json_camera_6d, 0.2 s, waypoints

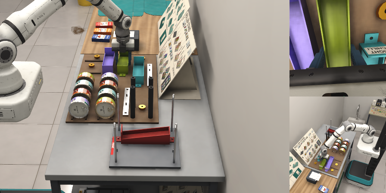R -109 -174 2149, -1 84 54, 100 1 0, 53. Base. Camera 1044, 1 -84 -54
{"arm": {"position": [-0.109, -0.174, 2.149], "rotation": [0.007, -0.537, 0.844, 1.000, 0.012, -0.001], "gripper": 0.053}, "base": [0.000, 0.000, 0.000]}

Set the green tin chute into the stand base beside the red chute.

{"arm": {"position": [-0.109, -0.180, 2.146], "rotation": [0.007, -0.537, 0.843, 1.000, 0.012, -0.001], "gripper": 0.049}, "base": [0.000, 0.000, 0.000]}
